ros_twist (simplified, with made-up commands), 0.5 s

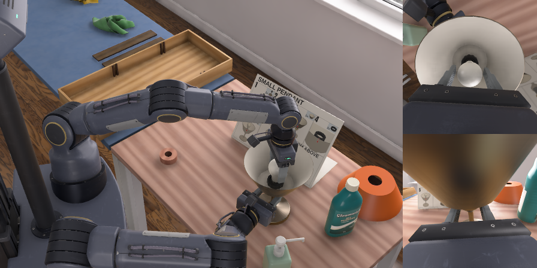R 632 43 103, 78 62 -2, 62 -78 -1, 44. L 632 43 193, 0 0 -100, -1 100 0, 65. Base. Camera 210 -896 1323, 15 70 -70, 98 -21 0

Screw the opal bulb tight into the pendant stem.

right_twist: {linear: {x: 0.000, y: 0.000, z: 0.000}, angular: {x: 0.00, y: 0.00, z: 0.00}}
right_gripper: {position: 0.034}
left_twist: {linear: {x: -0.001, y: 0.000, z: 0.001}, angular: {x: -0.01, y: 0.00, z: 2.18}}
left_gripper: {position: 0.065}
cmd_vel: {linear: {x: 0.000, y: 0.000}, angular: {z: 0.000}}
